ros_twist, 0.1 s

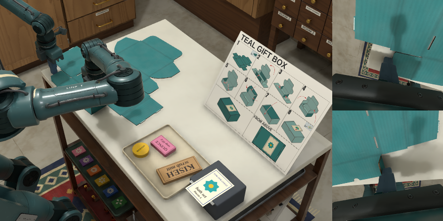R 406 -118 60, -1 1 -100, 0 -100 -1, 0. L 409 179 12, 0 1 -100, 0 -100 -1, 0. Base. Camera -212 -1088 1108, 49 52 -70, 72 -70 -1

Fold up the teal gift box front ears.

right_twist: {linear: {x: -0.001, y: 0.083, z: -0.067}, angular: {x: 0.19, y: -0.05, z: 0.01}}
right_gripper: {position: 0.000}
left_twist: {linear: {x: 0.000, y: 0.000, z: 0.000}, angular: {x: 0.00, y: 0.00, z: 0.00}}
left_gripper: {position: 0.000}
cmd_vel: {linear: {x: 0.000, y: 0.000}, angular: {z: 0.00}}
